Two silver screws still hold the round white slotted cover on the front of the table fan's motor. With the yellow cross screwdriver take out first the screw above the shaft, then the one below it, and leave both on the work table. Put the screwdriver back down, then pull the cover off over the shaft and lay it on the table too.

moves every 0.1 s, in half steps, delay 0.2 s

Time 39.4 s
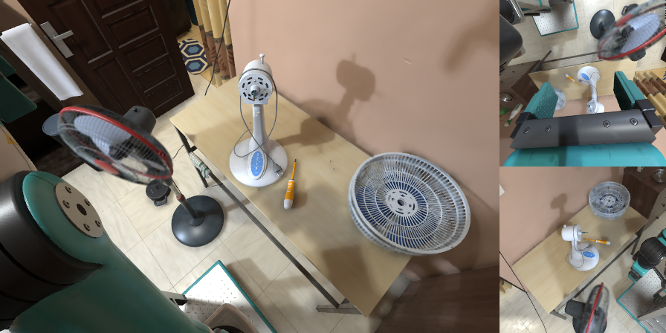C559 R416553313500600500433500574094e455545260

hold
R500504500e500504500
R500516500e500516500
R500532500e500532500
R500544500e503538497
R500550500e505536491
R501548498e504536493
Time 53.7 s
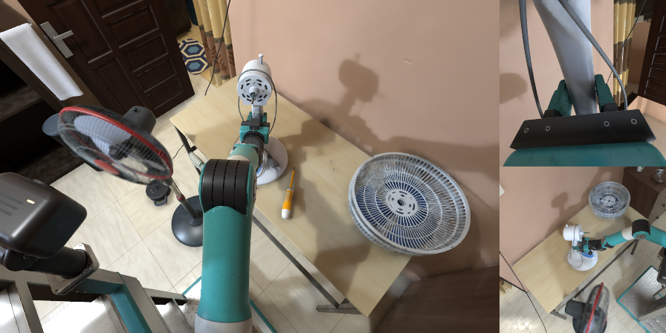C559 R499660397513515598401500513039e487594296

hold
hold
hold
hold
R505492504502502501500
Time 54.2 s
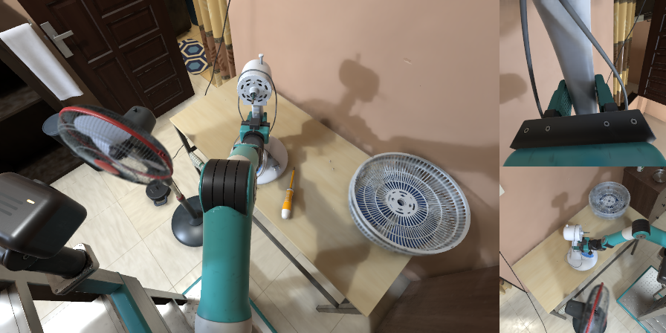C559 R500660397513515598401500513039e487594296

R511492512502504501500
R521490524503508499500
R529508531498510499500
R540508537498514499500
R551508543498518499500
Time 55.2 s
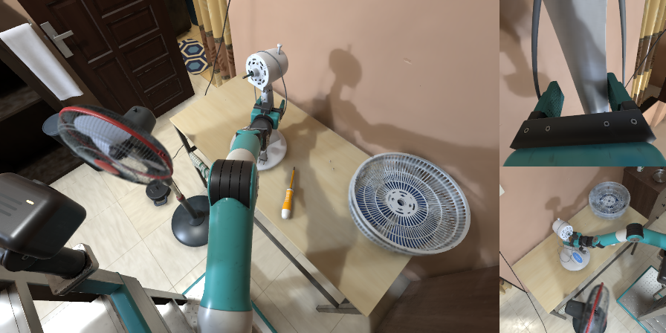C559 R517657415534513593406500534076e488609304

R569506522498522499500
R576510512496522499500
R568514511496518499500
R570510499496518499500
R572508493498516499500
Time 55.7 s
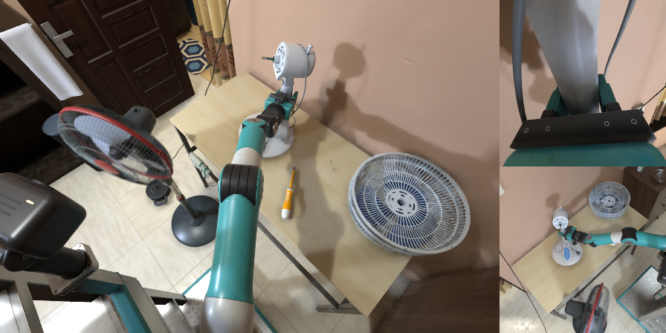C559 R532657422549513586413499550043e492624309

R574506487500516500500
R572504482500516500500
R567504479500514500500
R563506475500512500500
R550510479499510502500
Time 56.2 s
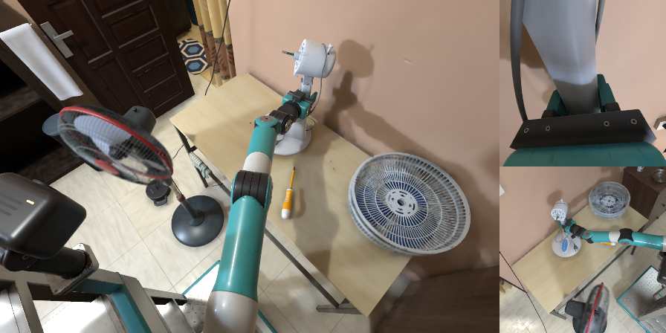C559 R550658419562513577422500563042e497633310

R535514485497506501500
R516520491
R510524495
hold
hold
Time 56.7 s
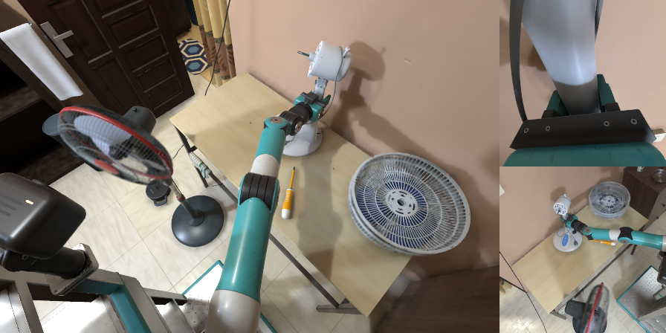C559 R559657416567513573426499568042e500634310

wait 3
R508518496
R506512496
R503502497
R500492500
R496480501
R496470501
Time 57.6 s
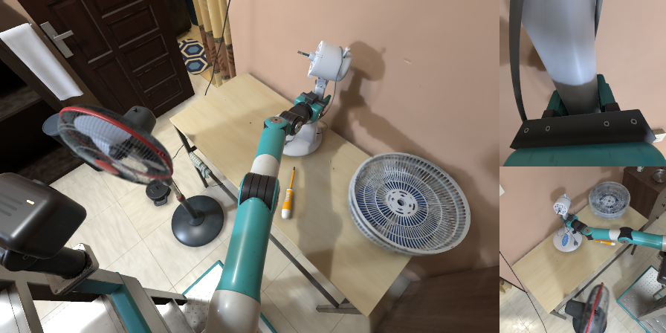C559 R559658416567514573426499568042e500634310

R496462501
R493464502
R494472500
hold
hold
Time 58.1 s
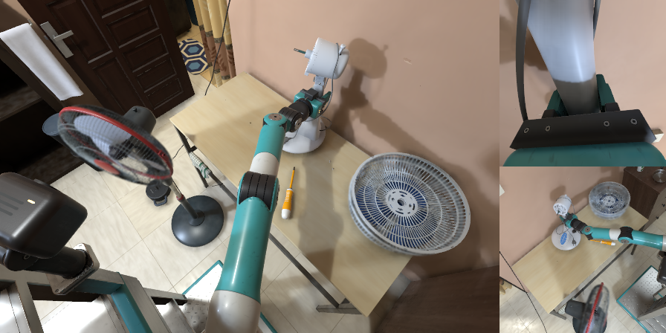C559 R558653417567514573426501567041e499632310

R498490499
hold
R501490498501502503500
hold
hold
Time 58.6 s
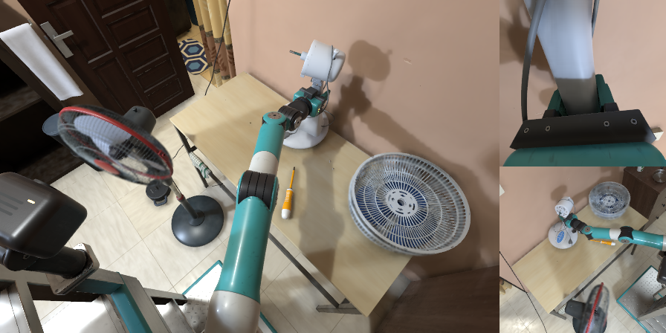C559 R557652417567514573426502567040e499631310

hold
R498488499503500503500
hold
R496490499501498504500
R494494500496494505500
R494494500491492508500
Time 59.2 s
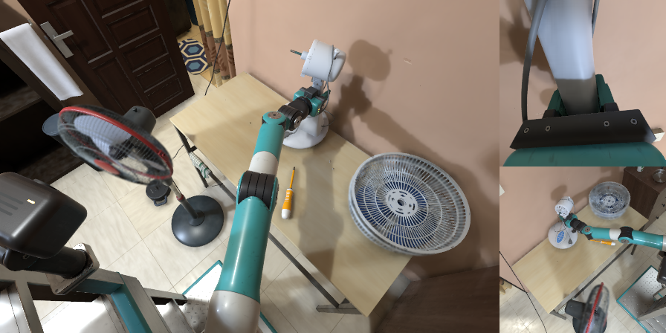C559 R557652417567514573426501567040e499631310

R491494501490490509500
R491494501490486509500
R489494501493484508500
R490494499493482508500
R489488502498478506500
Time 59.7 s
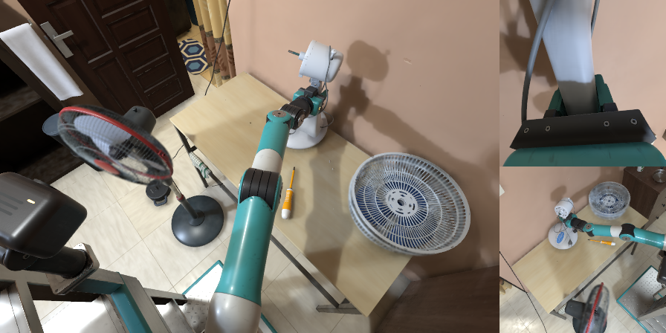C559 R555654418558524578419504558038e501624308

R493488502501478504500
R490496503499476502500
R490490499499476502500
R490484499501476504500
R492484499501476504500
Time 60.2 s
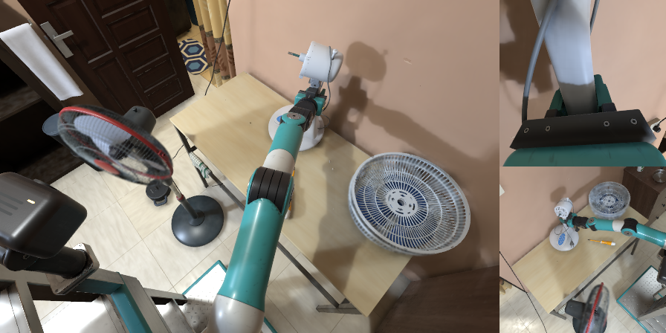C559 R553655419540526588408506540036e507619304

R491492501501476503500
R492490499501476503500
R490488499501476504500
R490490499499478504500
R489490501501478503500
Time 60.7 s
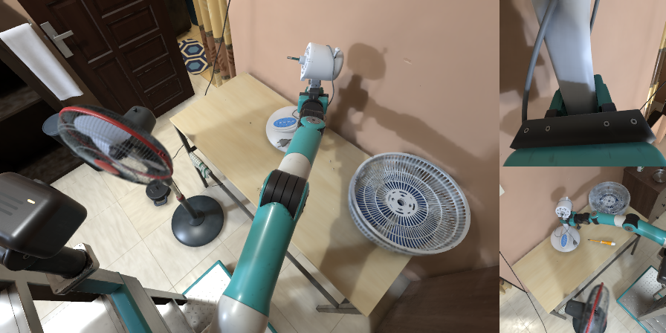C559 R551654419518527595402506517036e515620301

R492490499501480503500
R494492498501484504500
R496490499501488504500
R496490499
R499488497501498503500
